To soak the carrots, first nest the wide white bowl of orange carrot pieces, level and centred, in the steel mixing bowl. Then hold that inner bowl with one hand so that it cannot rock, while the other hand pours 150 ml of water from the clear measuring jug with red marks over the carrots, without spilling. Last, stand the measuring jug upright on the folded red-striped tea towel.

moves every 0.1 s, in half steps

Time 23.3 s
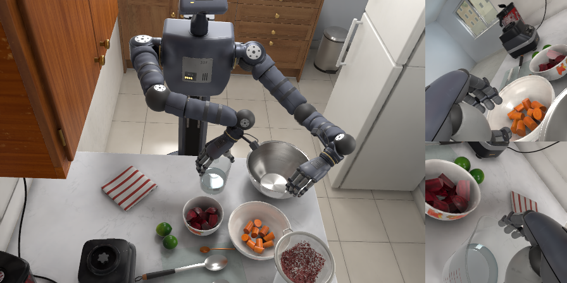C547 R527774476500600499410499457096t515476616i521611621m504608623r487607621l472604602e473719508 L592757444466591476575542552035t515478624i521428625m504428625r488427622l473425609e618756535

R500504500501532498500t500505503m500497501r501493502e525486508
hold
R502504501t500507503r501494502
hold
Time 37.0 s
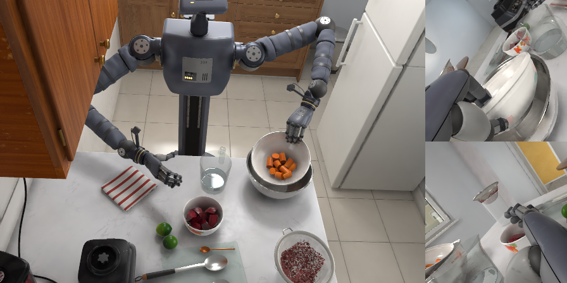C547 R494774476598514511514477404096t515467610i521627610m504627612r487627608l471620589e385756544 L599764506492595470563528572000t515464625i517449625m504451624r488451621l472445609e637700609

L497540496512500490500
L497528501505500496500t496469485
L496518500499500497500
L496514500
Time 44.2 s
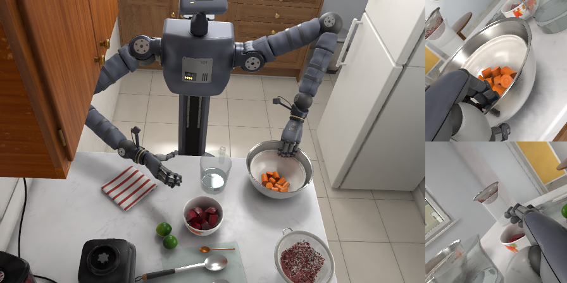C547 R494774477598514511514476404096t515467610i521627610m504627612r487627608l471620589e385756544 L596785509493598484537518591019t516472624i521436625m504439626r487440623l472437609e632683586

Lt499496500i500504500m500500499l500505500
Lt499496500i500505500r500500499l500505500
Lt500495500i500505500l500505500
Lt500495500i501500500l500505500
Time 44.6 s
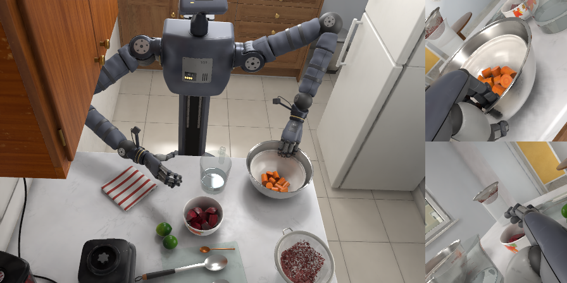C547 R494774477598514511514476404096t515467610i521627610m504627612r487627608l471620589e385756544 L596785509493598484537518591014t515468624i521439626m504438625r487439622l472443609e632683586

Lt500499500i500502500l500501500
Lt500495498i500505498m500502499
R511510501t500502501m500499500r500498502l500501500 Lt501491497i499508498m500503499r500502499
R531528505500502500500t500506504i500498502m500498501 Lt501489496i500508497
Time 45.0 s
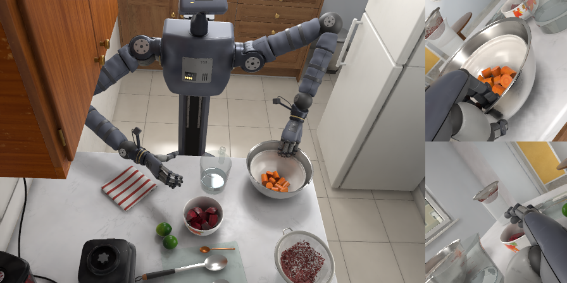C547 R495775477598514511514476404096t515467610i521627610m504626612r487626609l471620589e386757544 L596785509493598484537518591012t515466624i521440626m504439625r487440622l473443609e632683586

R551546506t500502501i501500500m500499500 Lt501490497
R565558509500502500500t500505503i500497502m500498501 Lm500503499l500501500
R578554510500502500500t500499499m500499501
R585544510t500502501
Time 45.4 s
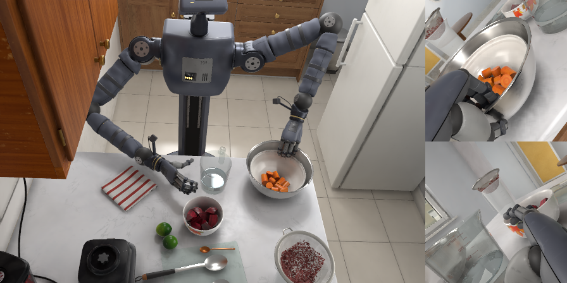C547 R511787479599514510513477404096t515471613i521624612m504625613r487625610l471620589e396771543 L596785509493598483537518591011t515466624i522440625m504440625r487440621l473444609e633683586

R581528508500502500500t500506504i500496503m500498501
R568514508t500509505i500495503m500497501 Le500498500
R553508507t500497498i500501500m500500501
R540506505m500501500
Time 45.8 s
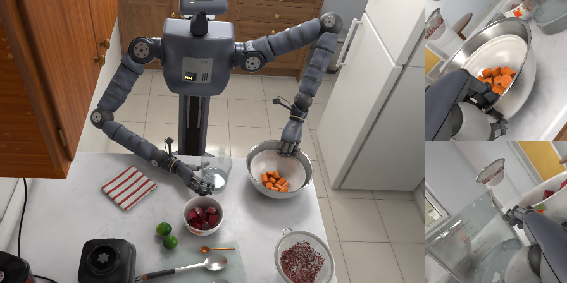C547 R525790480599513509512477403096t515474615i521623613m504623614r487625610l471620589e408783543 L596785509493598483537518591011t515466624i522440625m504440625r487440621l473444609e633683586

R528504503
Ri501501500
Rt500499500i501500500
Ri501499500
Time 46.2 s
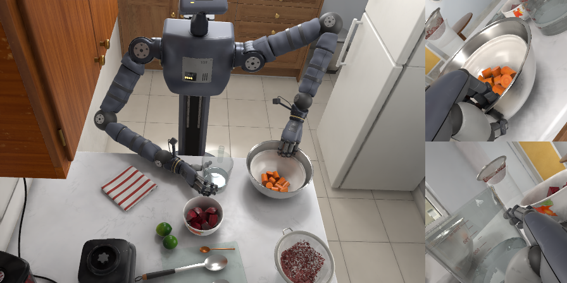C547 R527791480599514509512477403096t515470612i521625612m504624613r487625610l471620589e412785543 L596785509493598483537518591011t515466624i522440625m504440625r487440621l473444609e633683586

hold
Rt500504503i500499501m500496504r500494504l501498502
Rt500505503i500501500
Rm500495504r500495504l501498502 Lt499491498i499507498
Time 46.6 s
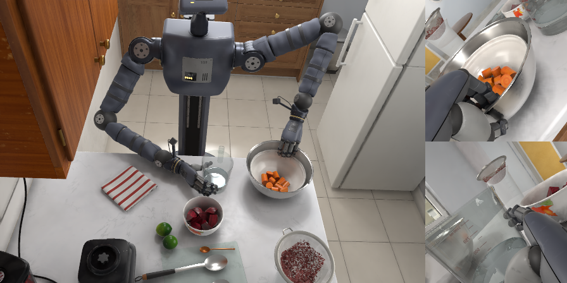C547 R527791480599514509512477403096t515473615i521626611m504621617r487620613l471619590e411785543 L596785509493598483537518591011t515466624i522440625m504440625r487440621l473444609e633683586

Ri500499500m500494504r500496503l500498502
Ri500499500m500494504r500496503l500498503
Rt500501500m500494503r500495503
Rt500502501m500494503r500495503l501497503
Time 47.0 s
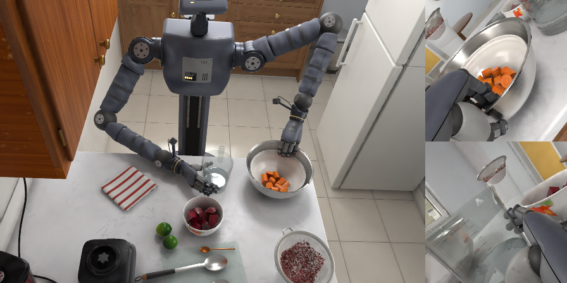C547 R527791480599514509512477403096t515475615i521625611m504614621r487615617l472616594e411785543 L596785509493598483537518591011t515466624i521440625m504440625r487440621l473444609e633683586

Rt500503502m500495503r500495503l501495505
Rt500503502m500501500r500495503l500495504
Rt500503502m500501499r500495503l500495504
Rt500503502r500495502l500495503
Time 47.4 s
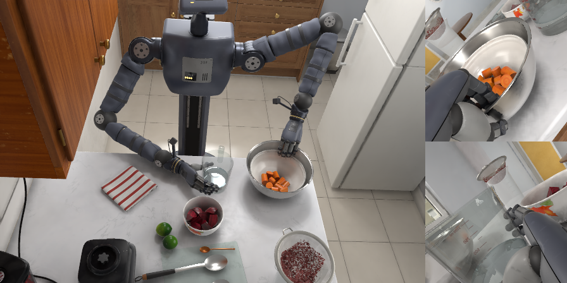C547 R527791480599514509512477404096t515479618i521625611m504614621r487609621l472610598e411785543 L596785509493598483537518591011t515466624i521440625m504440625r487440621l472444609e633683586

Rt500503502r500495501l500496503
Rt500503502r500495501l500494504
Rr500501500
Rt500504502r500502500l500495503
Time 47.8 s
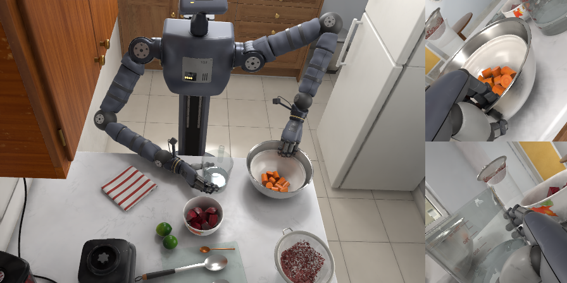C547 R527791480599514509512476404096t515482620i521625611m504614621r487607621l472604603e412785543 L596785509493598483537518591011t515466624i521440625m504440625r487440621l472444609e633683586

Rt500505503
hold
Rt500504502
Rt500504501i500499500m500499500r500506497l500509494
